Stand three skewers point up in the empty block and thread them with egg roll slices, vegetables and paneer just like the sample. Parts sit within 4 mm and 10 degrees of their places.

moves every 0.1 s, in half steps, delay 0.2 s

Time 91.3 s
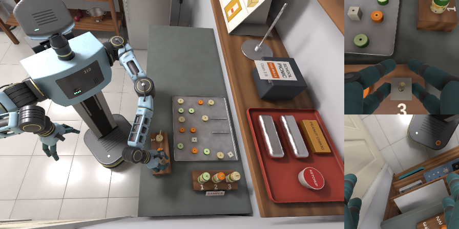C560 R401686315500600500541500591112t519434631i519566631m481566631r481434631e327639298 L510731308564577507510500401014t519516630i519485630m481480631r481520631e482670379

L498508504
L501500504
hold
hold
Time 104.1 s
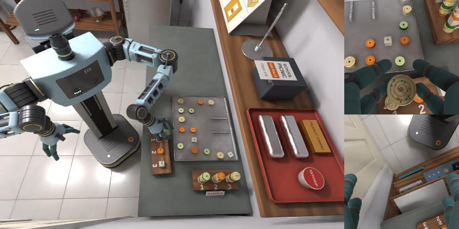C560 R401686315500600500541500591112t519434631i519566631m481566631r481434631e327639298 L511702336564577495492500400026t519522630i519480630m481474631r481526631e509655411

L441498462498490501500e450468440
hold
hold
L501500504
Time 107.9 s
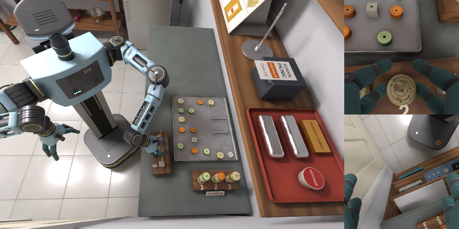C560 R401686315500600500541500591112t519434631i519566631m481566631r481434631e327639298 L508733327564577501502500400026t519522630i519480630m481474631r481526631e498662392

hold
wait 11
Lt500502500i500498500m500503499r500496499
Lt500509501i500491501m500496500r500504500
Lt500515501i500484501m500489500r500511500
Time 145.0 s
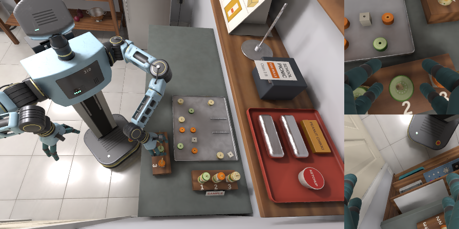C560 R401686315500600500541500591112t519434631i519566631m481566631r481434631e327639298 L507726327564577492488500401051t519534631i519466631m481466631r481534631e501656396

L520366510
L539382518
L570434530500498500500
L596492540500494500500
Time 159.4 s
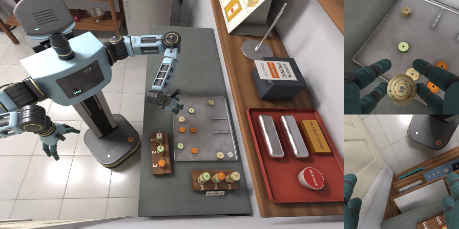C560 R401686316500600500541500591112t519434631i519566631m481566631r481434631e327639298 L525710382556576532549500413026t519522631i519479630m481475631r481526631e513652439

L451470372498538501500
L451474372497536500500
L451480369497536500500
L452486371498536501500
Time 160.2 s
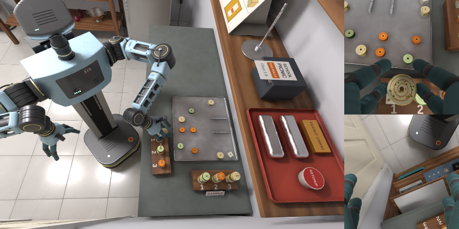C560 R401686315500600500541500591112t519434631i519566631m481566631r481434631e327639298 L509702337564577507509501400026t519522631i519479630m481475631r481526631e503642405

L455500381497528500500
L463500398497524500500
L475498434
L489498468
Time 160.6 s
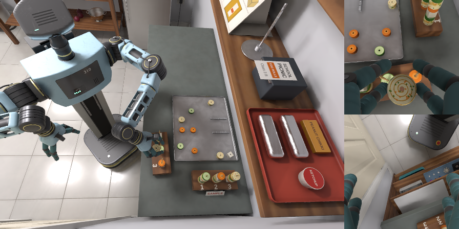C560 R401686315500600500541500591112t519434631i519566631m481566631r481434631e327639298 L501702316564577496493501400026t519522631i519479630m481475631r481526631e493644390

hold
hold
hold
hold
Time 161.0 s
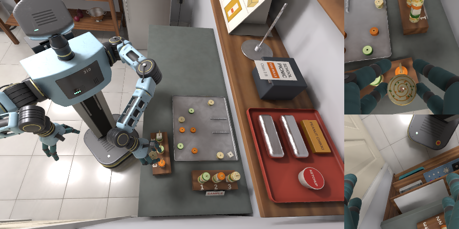C560 R401686315500600500541500591112t519434631i519566631m481566631r481434631e327639298 L499702309564577493488500401026t519522631i519479630m481475631r481526631e488646384

hold
hold
L504500505
hold
hold
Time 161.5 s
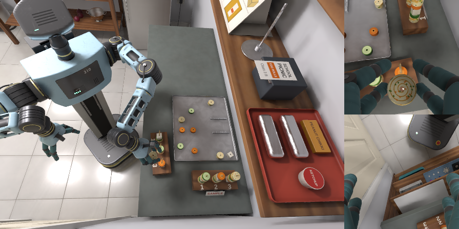C560 R401686315500600500541500591112t519434631i519566631m481566631r481434631e327639298 L499702309564577492488500401026t519522631i519479630m481475631r481526631e488646385

hold
hold
L531498501
L561498501
L571498501
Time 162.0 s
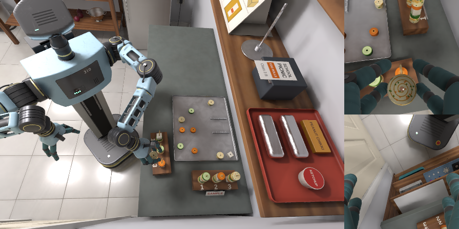C560 R401686315500600500541500591112t519434631i519566631m481566631r481434631e327639298 L499702309564577492488500401026t519522631i519479630m481475631r481526631e489646385

L554502502
L527506502
L510512503
L500522503
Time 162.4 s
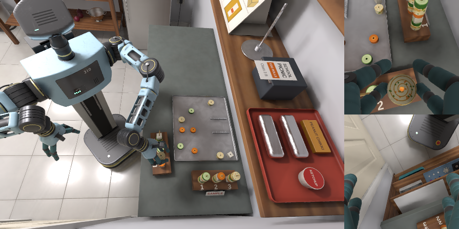C560 R401686315500600500541500591112t519434631i519566631m481566631r481434631e327639298 L509702309564577493488500401026t519522631i519479630m481475631r481526631e491647387

L497536502
L496562501
L497584500
L497600500
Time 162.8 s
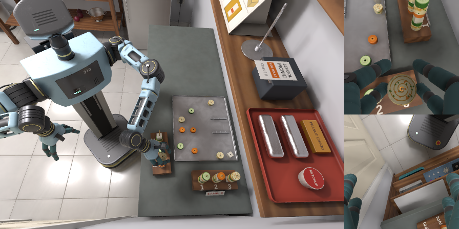C560 R401686315500600500541500591112t519434631i519566631m481566631r481434631e327639298 L510706309564576492488500401026t519522631i519479630m481475631r481526631e491649386

L497602500
L498578501
L498550501
hold
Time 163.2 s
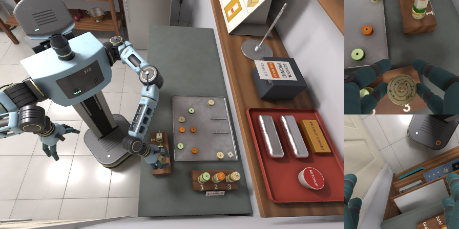C560 R401686315500600500541500591112t519434631i519566631m481566631r481434631e327639298 L510721308564576493489500401026t519522631i519479630m481475631r481526631e490657384

hold
hold
hold
Lt500502500i500499500m500503499r500496499
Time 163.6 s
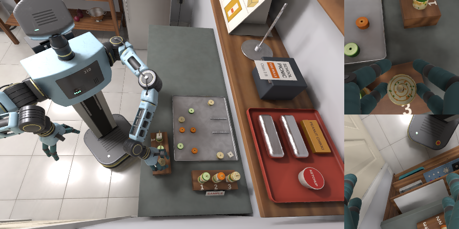C560 R401686315500600500541500591112t519434631i519566631m481566631r481434631e327639298 L509728308564576492488500401026t519522631i519479630m481475631r481526631e489660383

L500500503t500508501i500491501m500496500r500503500
Lt500515501i500484501m500488500r500511500
Lt500516500i500482501m500486500r500513500
Li500487500r500511500
hold
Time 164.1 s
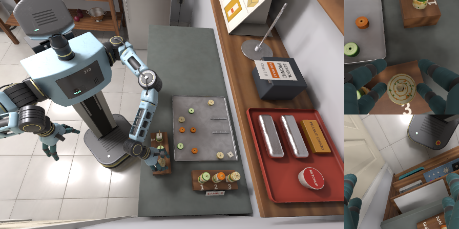C560 R401686315500600500541500591112t519434631i519566631m481566631r481434631e327639298 L509728308564577492488500401046t519532632i519470631m481469631r481531631e489660383

hold
hold
L500494503
L500486503
L502462503
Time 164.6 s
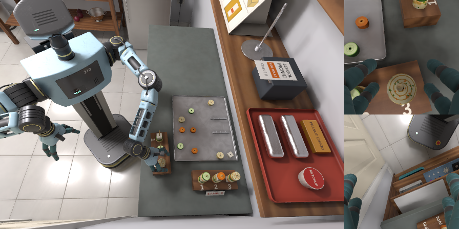C560 R401686315500600500541500591112t519434631i519566631m481566631r481434631e327639298 L509728308564577492488500401063t519540631i519460631m481460631r481540631e489660383

L505426504
L512394503
L521374504
L531378521500502500500
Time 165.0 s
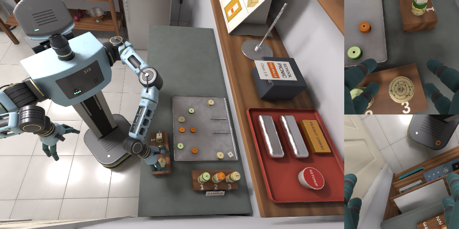C560 R401687315500600500541500591112t519434631i519566631m481566631r481434631e327639298 L510720308564576492488500401063t519540631i519460631m481460631r481540631e490657384

L541396551500504500500e539434558
L548426587500510500500e560442590
L550458615500516500500
L550482633500524500500
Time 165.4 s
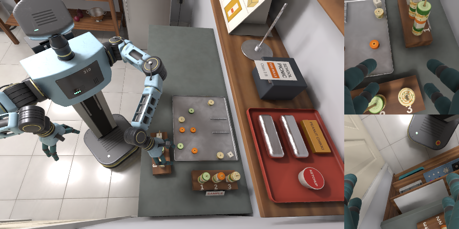C560 R401687315500600501541500591112t519434631i519566631m481566631r481434631e327639298 L515701312564576491486500401063t519540631i519460631m481460631r481540631e494647390

L549496638503530500500
L547502638503534500500
L545506639503538500500
L544516637501540502500
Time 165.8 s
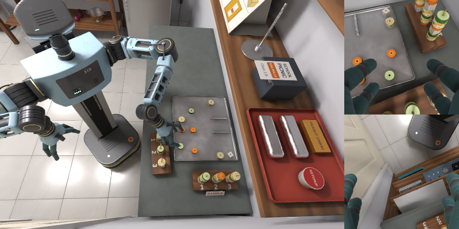C560 R401686316500600501541500591112t519434631i519566631m481566631r481434631e327639298 L524697333562576481472500404063t519540631i519460631m481460631r481540631e506641413

L543530636501540502500
L539550628501540502500
L537568618500540500500
L532588601500540500500
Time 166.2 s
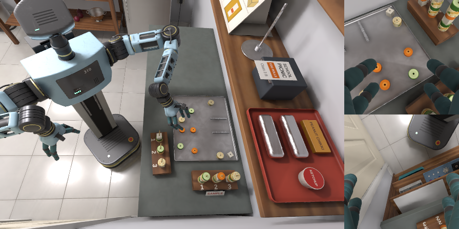C560 R401686316500600501541500591112t519434631i519566631m481566631r481434631e327639298 L531700355556576468450500413064t519540631i519460631m481460631r481540631e511645444

L525604586500538500500
L520616570502536499500
L516626558502534499500
L512624546500532500500
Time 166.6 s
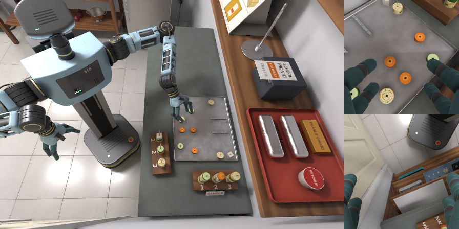C560 R401686316500600500541500591112t519434631i519566631m481566631r481434631e327639298 L536715372547576456432499427064t519540631i519460631m481460631r481540631e505658469

L508616537500528500500
L505588526500520500500
L502550516
hold
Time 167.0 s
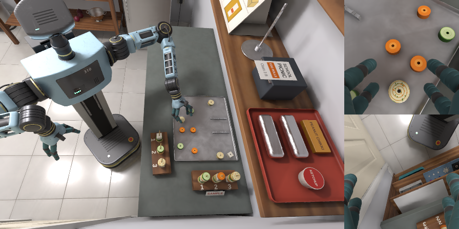C560 R401686316500600500541500591112t519434631i519566631m481566631r481434631e327639298 L539736379538576448420500441064t519540631i519460631m481460631r481540631e501664476

hold
hold
hold
hold
L497498500
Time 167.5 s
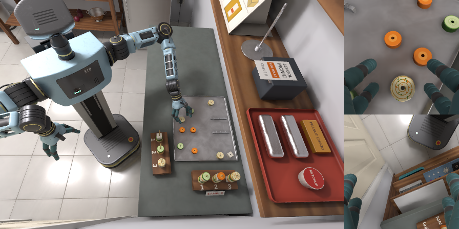C560 R401686316500600500541500591112t519434631i519566631m481566631r481434631e327639298 L539740380537576447418500443064t519540631i519460631m481460631r481540631e501664476

L496498498
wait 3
L498524501t500494500i500506500m500506500r500494500
L498546501t500488500i500512500m500512500r500488500
L498546501t500488500i500512500r500488500
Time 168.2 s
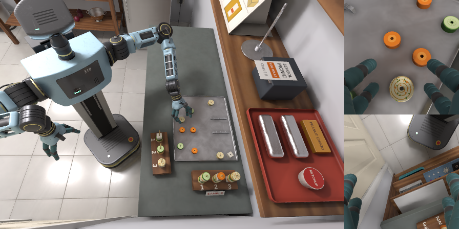C560 R401686316500600500541500591112t519434631i519566631m481566631r481434631e327639298 L539740380537576447418500443064t519540631i519460631m481460631r481540631e501664475

Lt500488500i500512500m500512500r500488500
Lt500498500i500502500m500502500r500498500
Lt500497500i500506499m500506499r500494499
Lt500498500i500505499m500506499r500495499
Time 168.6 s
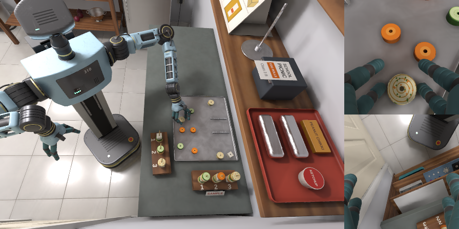C560 R401686316500600500541500591112t519434631i519566631m481566631r481434631e327639298 L539746380537576447418500443040t519527631i519471631m481471631r481528631e503664472

Lt500496500i500506499r500494499
Lm500506499
hold
hold
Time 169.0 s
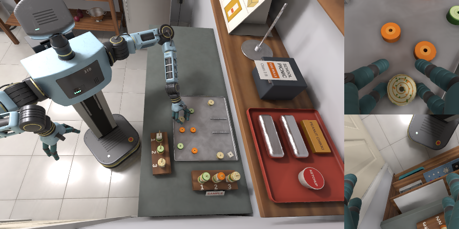C560 R401686316500600500541500591112t519434631i519566631m481566631r481434631e327639298 L539747380537576447418500443031t519524631i519477630m481474631r481526631e503664472

hold
L498470501
L500440500500496500500
L499404498500486500500
L496384498500474500500
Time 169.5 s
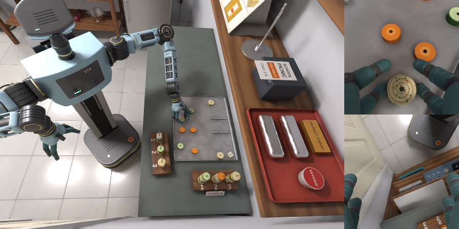C560 R401686316500600500541500591112t519434631i519566631m481566631r481434631e327639298 L539744380537577447418500443027t519522631i519479630m481474631r481526631e503664473

L488374487500464500500
L479374476500458500500
L466384458500456500500
L458396444500454500500
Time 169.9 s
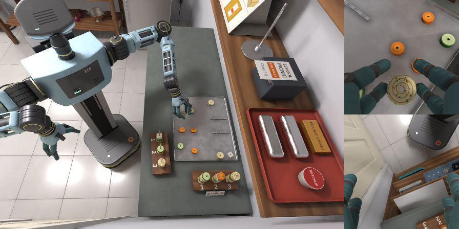C560 R401686316500600500541500591112t519434631i519566631m481566631r481434631e327639298 L538726379544577453427500431027t519522631i519479630m481474631r481526631e500664477

L447414430500454500500
L438432421499454498500
L433450415499454498500
L429464413499454498500
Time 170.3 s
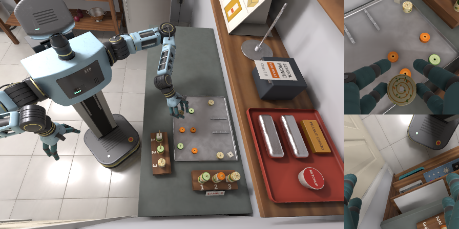C560 R401686316500600500541500591112t519434631i519566631m481566631r481434631e327639298 L532709370554577466448500415027t519522631i519479630m481474631r481526631e506658467

L427474410500454500500
L426482408500454500500
L423486405500454500500
L421492402500454500500
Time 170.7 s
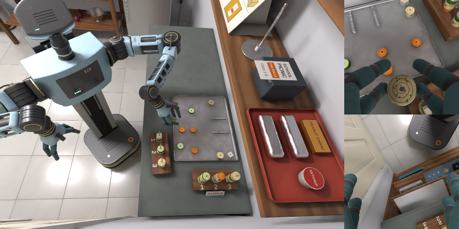C560 R401686316500600500541500591112t519434631i519566631m481566631r481434631e327639298 L520703355562577482473500404027t519522631i519479630m481474631r481526631e513651440

L417496400500456500500e438490329
L416498398500458500500e418478339
L420498405499464498500e406462363
L431498419499470498500e406466388
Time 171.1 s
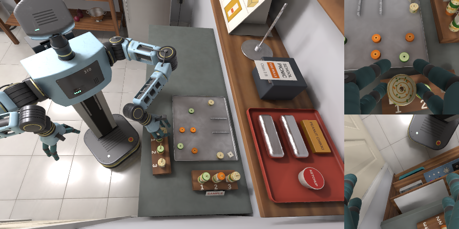C560 R401686315500600500541500591112t519434631i519566631m481566631r481434631e327639298 L508702338564577501500501400027t519522631i519479630m481474631r481526631e508649410

L454498449497482500500e435480431
L477498477497492500500e466490468
hold
hold
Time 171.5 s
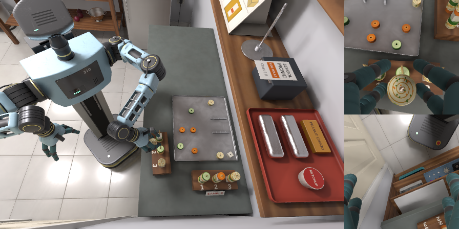C560 R401687315500600500541500591112t519434631i519566631m481566631r481434631e327639298 L497702326563576512517501401027t519522631i519479630m481474631r481526631e493644389

hold
hold
L498498501
hold
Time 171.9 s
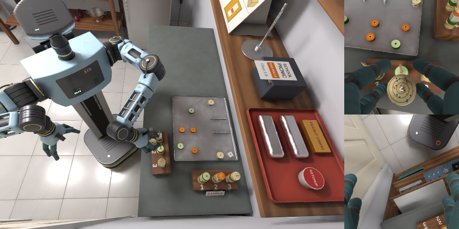C560 R401686316500600500541500591112t519434631i519566631m481566631r481434631e327639298 L497702325563576511517500401027t519522631i519479630m481474631r481526631e491643388

L501498504
hold
hold
hold
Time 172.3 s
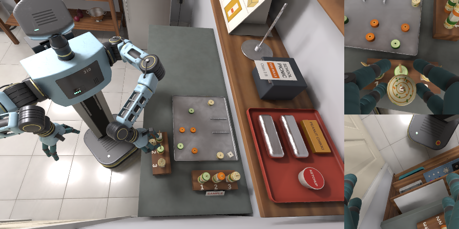C560 R401686315500600500541500591112t519434631i519566631m481566631r481434631e327639298 L497702325564576511517500401027t519522631i519479630m481474631r481526631e491643388

L531500511
L562502519
L568502521
L553502517
L526506511
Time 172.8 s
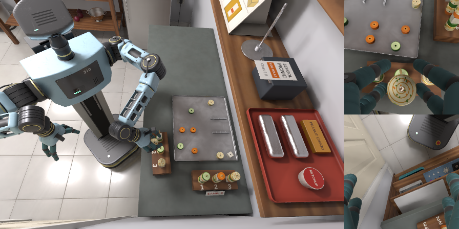C560 R401687315500600500541500591112t519434631i519566631m481566631r481434631e327639298 L501702326563576511517500401027t519522631i519479630m481474631r481526631e493643390

L509512506
L500524503
L497536502
L497556500
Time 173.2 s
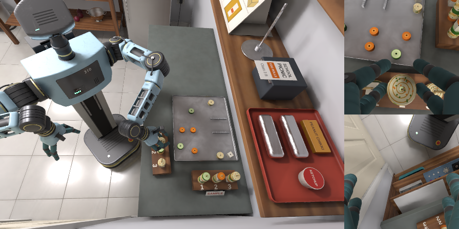C560 R401686316500600500541500591112t519434631i519566631m481566631r481434631e327639298 L508703328563577511517500401027t519522631i519479630m481474631r481526631e496644393

L499572498
L499586498
L499584498
L498566501
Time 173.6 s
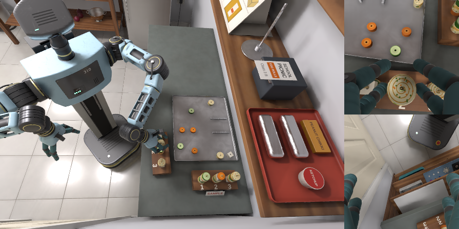C560 R401686315500600500541500591112t519434631i519566631m481566631r481434631e327639298 L507712328564576511517500401027t519522631i519479630m481474631r481526631e496648391

L500542503
L501520504
L500508503
L500502503
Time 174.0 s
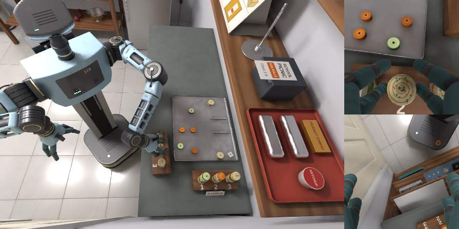C560 R401686315500600500541500591112t519434631i519566631m481566631r481434631e327639298 L507724327564576511517500401027t519522631i519479630m481474631r481526631e495654389

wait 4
L501498504
hold
hold
hold
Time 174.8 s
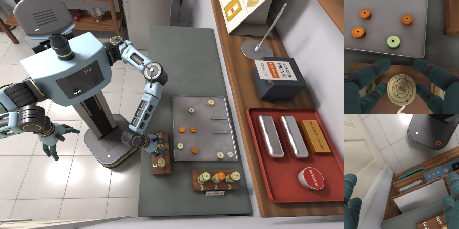C560 R401686315500600500541500591112t519434631i519566631m481566631r481434631e327639298 L507725327563576511517500401027t519522631i519479630m481474631r481526631e495655389

Lt500502500i500498500m500504499r500496499
Lt500507500i500492501m500497500r500502500
Lt500513500i500486501m500490500r500509500
Lt500514500i500485501m500489500r500511500
Lm500490500r500510500
hold
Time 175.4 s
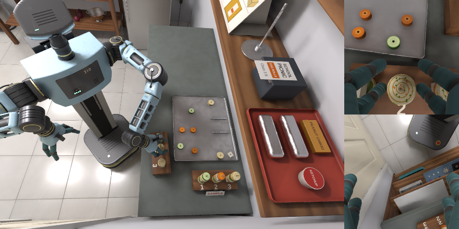C560 R401686315500600500541500591112t519434631i519566631m481566631r481434631e327639298 L507725327564576511517500401045t519531631i519470631m481469631r481530631e495655389

hold
Lm500499500r500501500
L501496504
L501488504
L504462505
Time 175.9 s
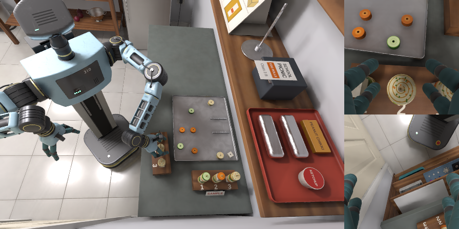C560 R401686315500600500541500591112t519434631i519566631m481566631r481434631e327639298 L507725327563576511517500401060t519538631i519462631m481462631r481538631e495655389

L508428504
L523398510
L542386519
L562412536500496500500
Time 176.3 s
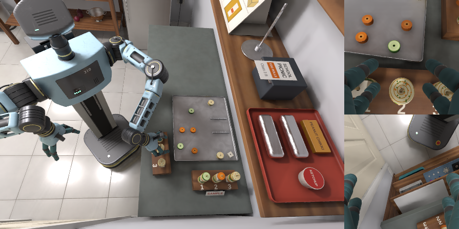C560 R401687315500600500541500591112t519434631i519566631m481566631r481434631e327639298 L508718328563577511517500401060t519538631i519462631m481462631r481538631e496652390

L581462557500492500500
L592514571500486500500
L595550579500482500500
L592570578500480500500
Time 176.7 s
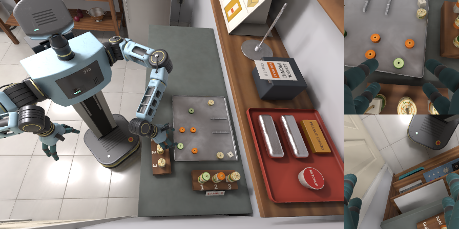C560 R401686315500600500541500591112t519434631i519566631m481566631r481434631e327639298 L521706335563577513520500402060t519538631i519462631m481462631r481538631e502645401

L588578576502478499500
L584582574502478499500
L584582574499478498500
L584584574499478498500e516538528
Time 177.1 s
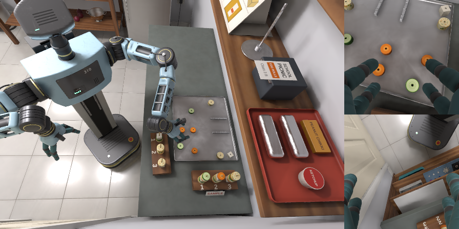C560 R401686316500600500541500591112t519434631i519566631m481566631r481434631e327639298 L534717347561577520530500405060t519538631i519462631m481462631r481538631e507649408

L586584573500480500500e512538526
L580580570500482500500e509538518
L573572563500484500500
L555554549499488498500
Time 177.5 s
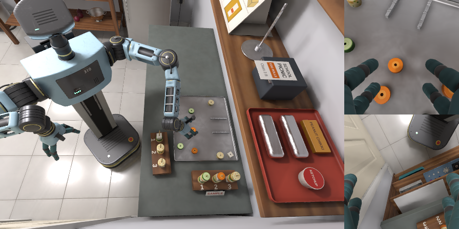C560 R401686316500600500541500591112t519434631i519566631m481566631r481434631e327639298 L549731359558577527542500409060t519538631i519462631m481462631r481538631e510656413

L530532530
hold
hold
L498498501
